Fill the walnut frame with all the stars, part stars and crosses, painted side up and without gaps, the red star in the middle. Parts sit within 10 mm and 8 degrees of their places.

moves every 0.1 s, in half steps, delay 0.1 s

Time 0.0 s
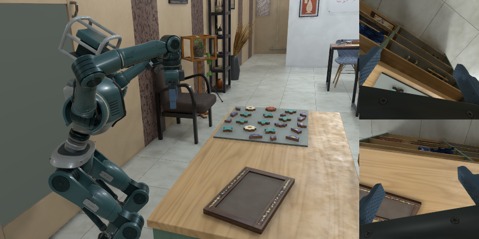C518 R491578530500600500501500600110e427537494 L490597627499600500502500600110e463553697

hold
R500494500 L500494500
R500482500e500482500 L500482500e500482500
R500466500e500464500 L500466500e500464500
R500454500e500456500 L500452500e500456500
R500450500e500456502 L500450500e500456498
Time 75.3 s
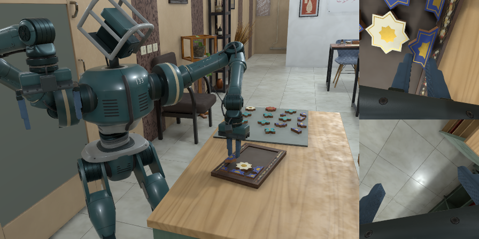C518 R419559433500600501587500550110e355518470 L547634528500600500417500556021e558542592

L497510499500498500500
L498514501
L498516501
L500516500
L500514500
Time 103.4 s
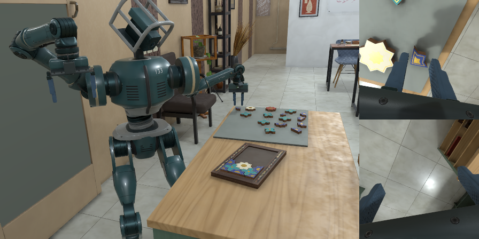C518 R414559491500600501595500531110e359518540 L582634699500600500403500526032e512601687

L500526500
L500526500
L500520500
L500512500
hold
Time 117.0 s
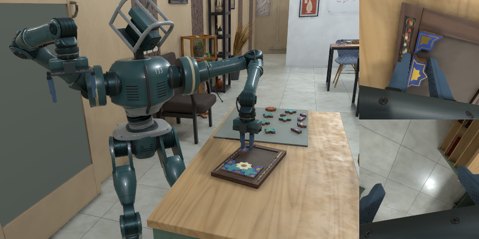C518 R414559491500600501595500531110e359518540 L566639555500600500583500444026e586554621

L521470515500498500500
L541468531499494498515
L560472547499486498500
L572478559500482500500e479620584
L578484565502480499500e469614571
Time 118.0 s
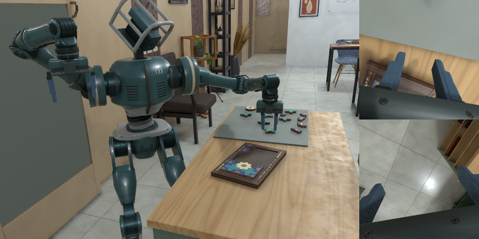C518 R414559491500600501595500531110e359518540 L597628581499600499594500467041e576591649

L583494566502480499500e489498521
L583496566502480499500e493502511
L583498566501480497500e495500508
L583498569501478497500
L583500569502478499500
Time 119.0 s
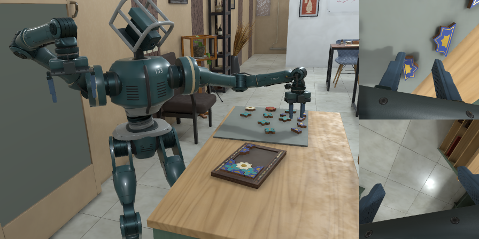C518 R414559491500600501595500531110e359518540 L640629616499600499600501505041e576588652

L536516527501488497500
L524516516
L514510508
hold
L500500500
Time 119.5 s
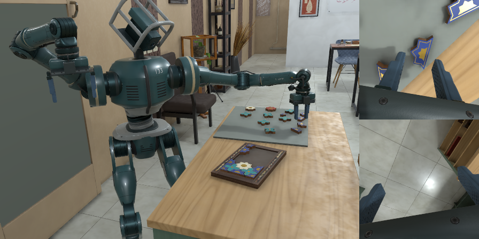C518 R414559491500600501595500531110e359518540 L647632621500600500599500512041e578585649

hold
L500502500
L500512500500498500500
L500524500
L500532500
L500532500
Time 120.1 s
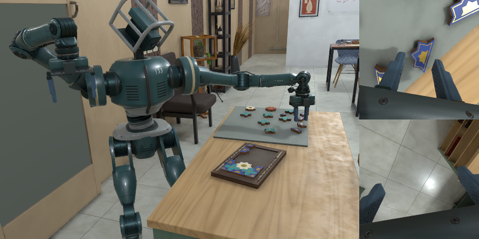C518 R414559491500600501595500531110e359518540 L647636621500600500599500513041e578586650

L500524500
L500514500
L500506500
hold
hold
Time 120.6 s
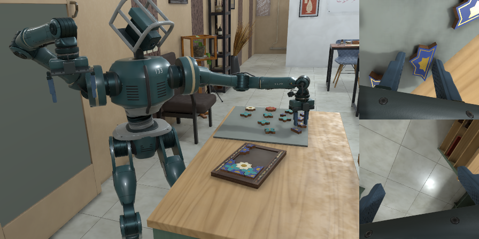C518 R414559491500600501595500531110e359518540 L646641621500600500599500513041e577587650

L500500500500500500460
hold
hold
hold
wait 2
L500494500
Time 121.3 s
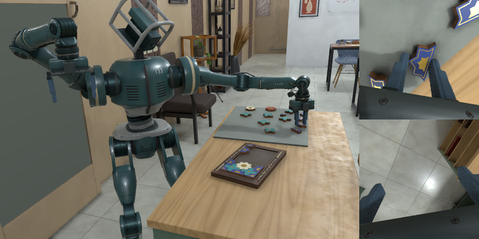C518 R414559491500600501595500531110e359518540 L646641621500600500599500513031e577587650

L500480500
L493470488
L477468467500502500500
L459470445500508500500
L446476428500514500500
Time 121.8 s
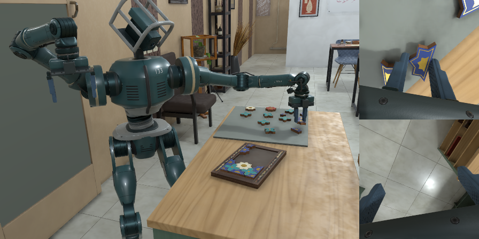C518 R414559491500600501595500531110e359518540 L644635618501600500599500512031e577587650

L438482416501518502500
L436486413499520503500
L437488410498520501500
L436492413498518501500e514478484
L436492413498518501500
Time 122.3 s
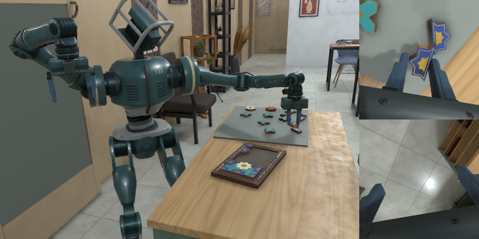C518 R414559491500600501595500531110e359518540 L626630593501600500600499494031e577587649

L435494411498520501500
L436494408498520501500
L436496408499520503500
L434496409499520503500
L434498409498518501500
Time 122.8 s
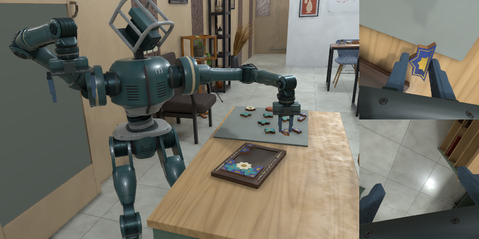C518 R414559491500600501595500531110e359518540 L609628569500600501597500476031e583575641

L435500411498518501500
L435500411498520501500e505426414
L435502411498520501500
L435504411498518501500
L435506411498518501500e480444397
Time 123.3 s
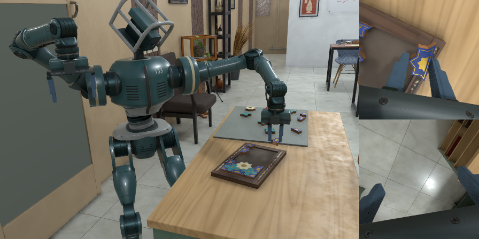C518 R414559491500600500595500531110e359518540 L591628545500600501591500459031e586553619

L436508413498520501500e467440391
L445510423498518501500e462450401
L456512438498516501500e467474421
L466516453498512501500
L477518467498508501500
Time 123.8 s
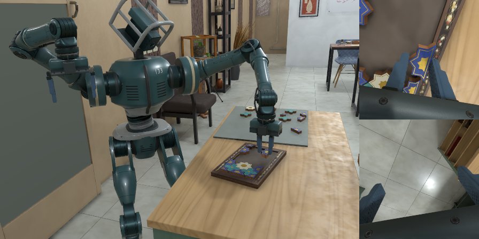C518 R414559491500600501595500531110e359518540 L577631525500600500584500445031e578540592

L488514481
hold
hold
L500500500
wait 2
L503504501
L506510501
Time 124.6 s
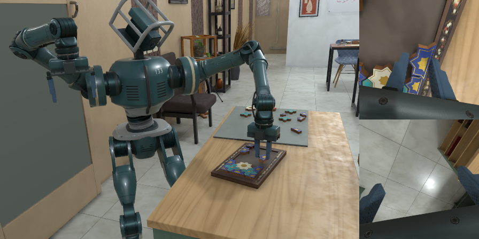C518 R414559491500600501595500531110e359518540 L574634522500600500582500443031e576541587

L504514502
L501514502
L500514500
L499514498
L502510499
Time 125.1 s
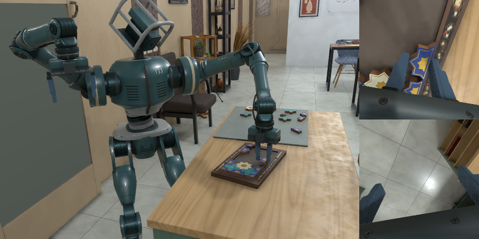C518 R414559491500600501595500531110e359518540 L575637522500600500582500443031e576543586

L503506498
L502504499
L502504499500500500510
L502504499500500500504
hold
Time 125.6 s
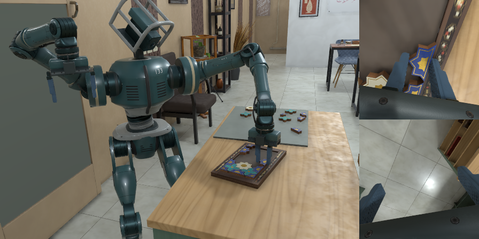C518 R414559491500600501595500531110e359518540 L575639522500600500582500443033e576544585

hold
L498498501
L500488500
L503478505
L509474525
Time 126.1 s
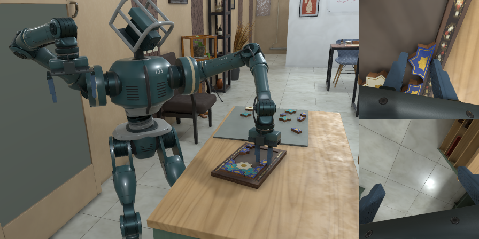C518 R414559491500600501595500531110e359518540 L575638521500600500582500443035e576543585

L517474553500500500540
L527476577499502498500e526492587
L532480593501504497500e530506609
L534486599502504499500
L532490598
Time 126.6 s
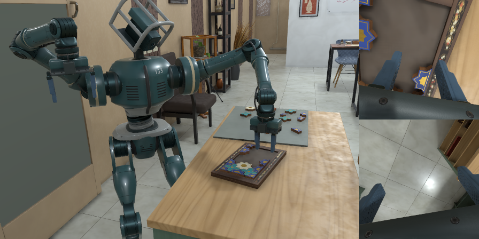C518 R414559491500600501595500531110e359518540 L581631537501600499582499442056e581541604

L523494575501502502500
L516496552502502499500
L514496538
L513496536502502499500e504558552
L515496540e504616563
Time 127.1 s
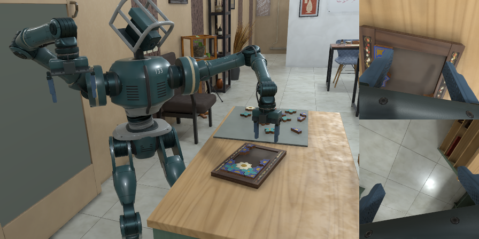C518 R414559491500600501595500531110e359518540 L586630556500600499580499440075e585551627

L514498541e493666556
L514498545e476668541
L518498555502502499500
L520498563e468568539
L524498577502502499500e466538552
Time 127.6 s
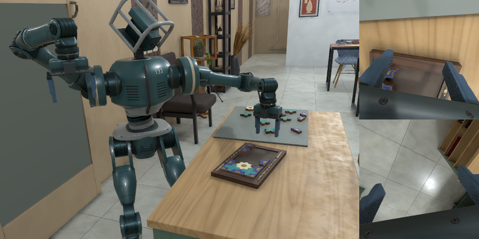C518 R414559491500600501595500531110e359518540 L590629567500600499579500438075e581588641

L529496592502504499500e462522564
L533496602e458510573
L534494604502504499500e457496571
L534494604502504499500e455500564
L534496604503504501500e455510552
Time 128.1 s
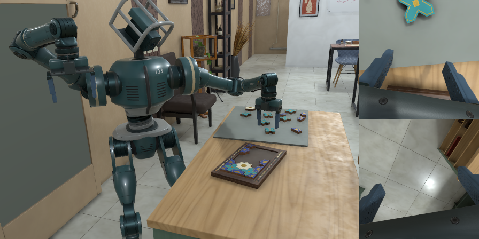C518 R414559491500600501595500531110e359518540 L597628592500600499577499436075e569595658

L534498604503504501500e455516542
L534496604502504499500e456510539
L532496605503504498500
L533498602503504498500
L535500601502504499500
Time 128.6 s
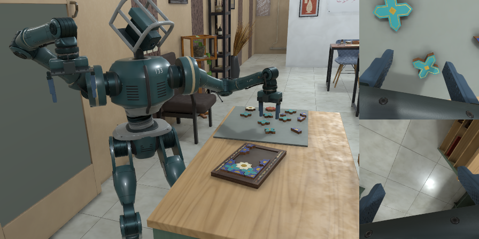C518 R414559491500600501595500531110e359518540 L605627618499600499575500434075e557598670

L534500604500506500500
L534498604e480496517
L533500602502504499500e487494513
L533502602502504499500
L533502602502504499500
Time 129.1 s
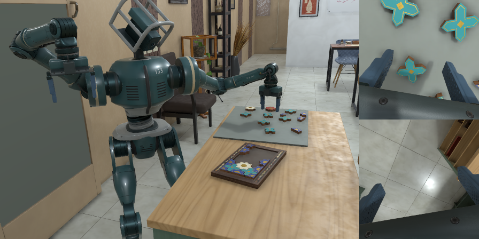C518 R414559491500600501595500531110e359518540 L615627649500600499571500430075e550597676

L533504602502504499500
L534504599502504499500e510482501
L533506598502504499500e518492491
L534508592502504499500e527490486
L528510579503504498500e527490486
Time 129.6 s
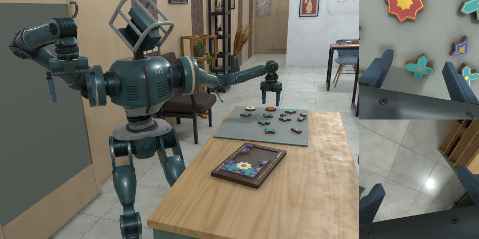C518 R414559491500600501595500531110e359518540 L623628677499600499569500427075e552592677

L522510566503504498500e525488487
L518512548e523490488
L512514530e516500488
L508510514e511504491
L505504504e506504494
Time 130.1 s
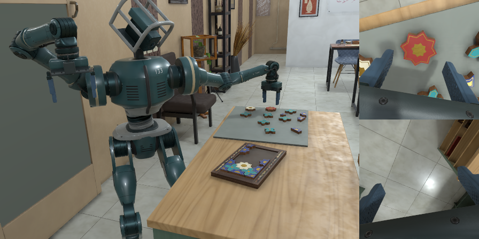C518 R414559491500600501595500531110e359518540 L628631692500600500567500426075e558590674

L503500501e503500498
hold
hold
L499510498
L499522498
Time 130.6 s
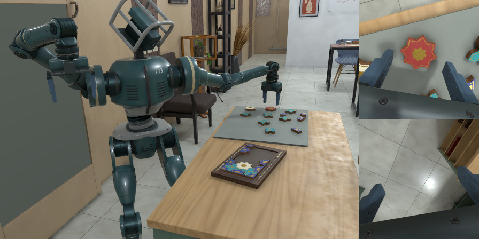C518 R414559491500600501595500531110e359517540 L629632693500600500567500426075e558590673

L500530500
L500532500
L500524500
L500514500
L500506500
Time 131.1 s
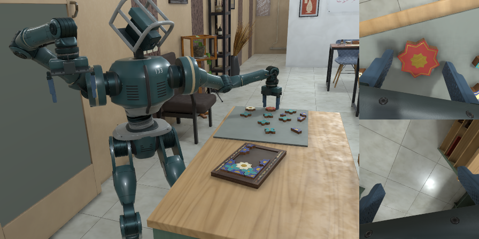C518 R414559491500600501595500531110e359518540 L629639693500600500567500426075e557593672

hold
hold
L500500500500500500460
L500500500500500500460
L500500500500500500460
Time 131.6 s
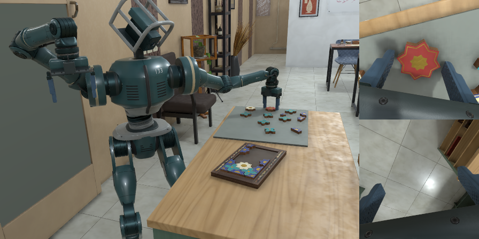C518 R414559491500600501595500531110e359517540 L629640693500600500567500426067e557593672

L500500500500500500490
L500500500500500500490
L500500500500500500490
L500496500
L500482500
L496472490
L485470465
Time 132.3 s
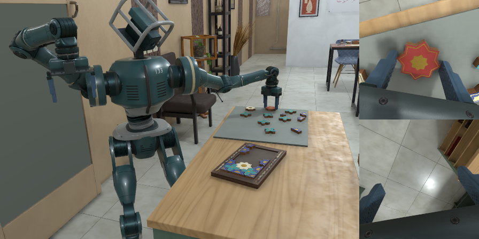C518 R414559491500600501595500531110e359517540 L629639693500600500567500426063e557593673

L475474438500504500500
L466480415498508501500e472540504
L460484402498508501500e476544496
L459486396498510501500
L459490396498510501500e482518502
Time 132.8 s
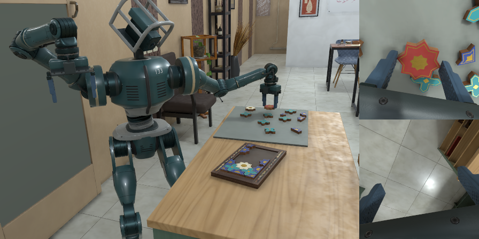C518 R414559491500600501595500531110e359518540 L622632675501600501563500423063e551601674

L459492396498510501500e488510503
L458494394498510501500e496508498
L459494393497510502500e502504496
L461496395498510501500e508498495
L459496396498510501500e515494493
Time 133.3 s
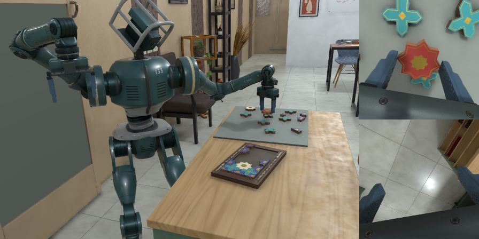C518 R414559491500600501595500531110e359518540 L611630646501600500556500417063e548604674

L459494393498510501500e525482494
L459496393498512501500e531480490
L458498392498512501500e537488477
L458498392498510501500e544490468
L459496393498510501500e552468470
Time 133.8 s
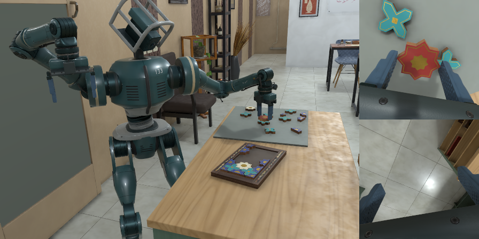C518 R414559491500600501595500531110e359518540 L600628618501600501547500412063e554601671

L459498393498510501500e559458466
L458500394498510501500e560462456
L457500393498510501500e562458445
L459498393498510501500e563452435
L459500393497512502500e560446422
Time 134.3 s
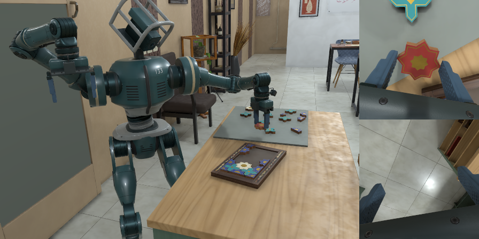C518 R414559491500600501595500531110e359518540 L588628589500600501539501408063e570591659

L458500392497512502500
L458500394498510501500
L458502394498510501500
L459504393498510501500
L461506395498510501500e506396374
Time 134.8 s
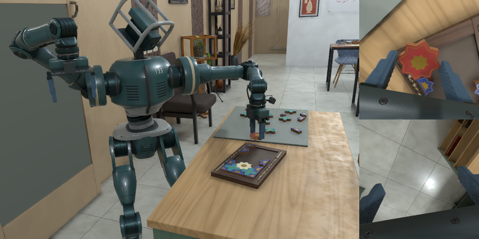C518 R414559491500600500595500531110e359518540 L577628561500600501529501404063e585567635

L458508399498510501500e490418374
L461510404498510501500e479434383
L468512419498510501500e472452395
L474514436498508501500e474468420
L483516454e478482443
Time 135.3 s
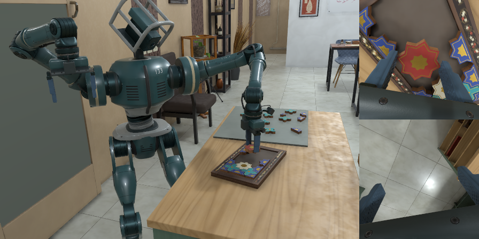C518 R414559491500600501595500531110e359518540 L567631535500600501520501402063e582545601

L492514472497502499500
L497506488
hold
L499500498
hold
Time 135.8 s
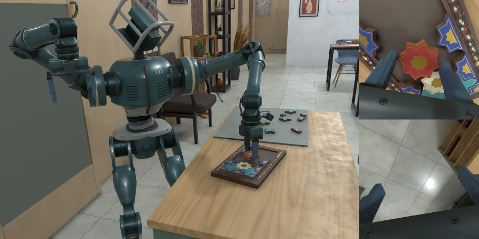C518 R414559491500600501595500531110e359518540 L565634529500600500518500402063e579543593

L500502500
L501506502
L502512503
L501516502
L500518500
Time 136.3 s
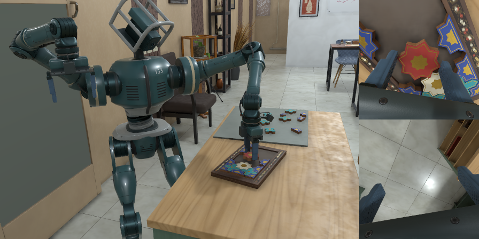C518 R414559491500600501595500531110e359518540 L565635529500600500518500402063e579543593

L500516500
L500514500e494494490
L500510500e492490486
L500504500500500500510e494492490
L500502500500500500505
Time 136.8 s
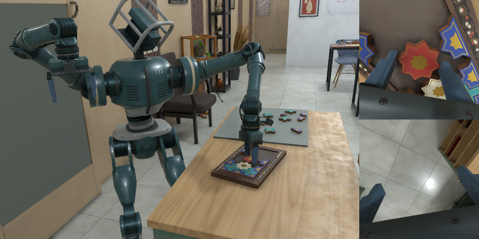C518 R414559491500600501595500531110e359518540 L565639529500600500518500402063e578543590

L500500500
hold
L500496500
L500486500
L506474506500504500500
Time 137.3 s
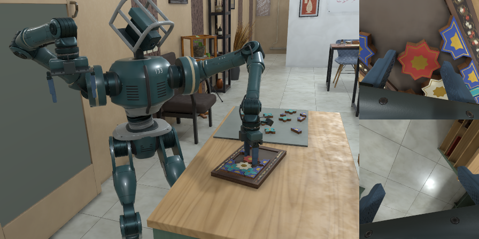C518 R414559491500600501595500531110e359518540 L565639529500600500518500402068e578542590

L523468521500514500500
L540470538500524500464
L557476554502532499500
L568482564502536499500
L573484568502536499500e522536592
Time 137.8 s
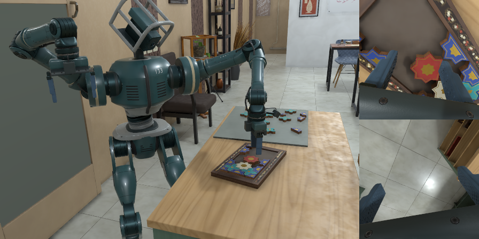C518 R414559491500600501595500531110e359518540 L571632535500600499505499400063e581542603

L576488568502536499500e518548593
L576490568501536497500
L577492570501536497500
L577494570502536499500
L577496570502538499500
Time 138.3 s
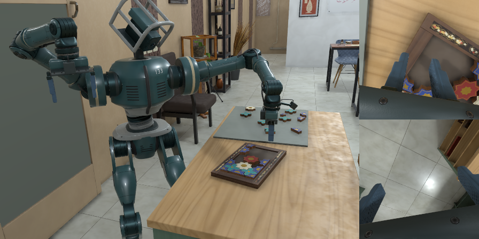C518 R414559491500600501595500531110e359518540 L593628555500600499467499406032e585556628

L574496569503536498500e485620552
L572498570503536498500e480592536
L574500574503536498500e480562529
L576502573503536498500e485538521
L576504573503536498500e489522516
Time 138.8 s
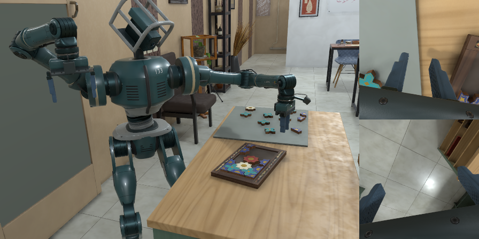C518 R414559491500600501595500531110e359518540 L612628574499600499436499423032e581583642

L574506569502536499500e492510514
L569508565502536499500
L562510558502536496500
L553512547502536496500
L539514537502532499500
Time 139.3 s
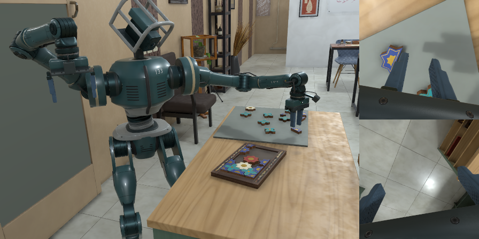C518 R414559491500600501595500531110e359518540 L631630592499600500413499450032e579587645

L526516524502524499500
L516516514502516499500
hold
hold
hold
